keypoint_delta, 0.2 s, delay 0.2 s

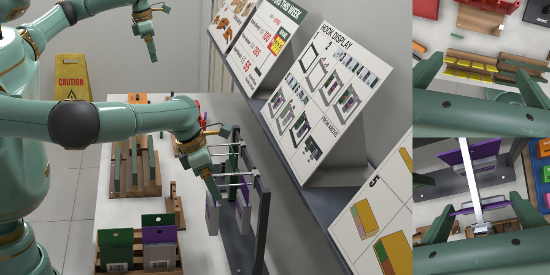R 44 634 1055, 42 91 6, 14 0 -99, 83. L -163 493 1684, 25 97 3, 14 0 -99, 110. Base. Camera 856, 2 43 90, 100 -4 0

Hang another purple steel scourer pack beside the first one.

R518500503501500495500500505 L500500500 B500500500
